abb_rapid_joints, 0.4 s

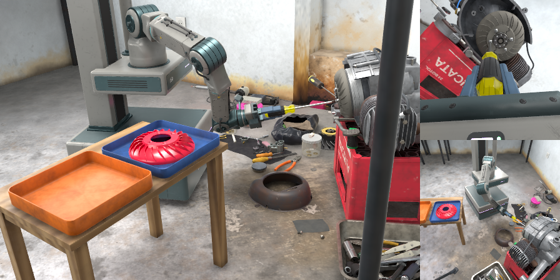R joints 38 96 23 111 -49 -101 -90, 566 -12 336, 98 13 17, -6 -60 80, 31. Torso joints 125. Base. Camera 746 -1588 952, -25 87 -42, 97 25 -6
MoveAbsJ [38.1,96.1,22.7,110.8,-49.4,-101.3,-89.8], vmax, fine, tool0;
g_MoveTo 30.8;
Set_torso [125.2];
Set_base [0.0,0.0,0.0];

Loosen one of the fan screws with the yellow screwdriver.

MoveAbsJ [43.5,98.9,25.8,111.2,-54.9,-97.8,-76.3], vmax, fine, tool0;
g_MoveTo 21.0;
Set_torso [124.2];
Set_base [0.1,0.0,0.0];
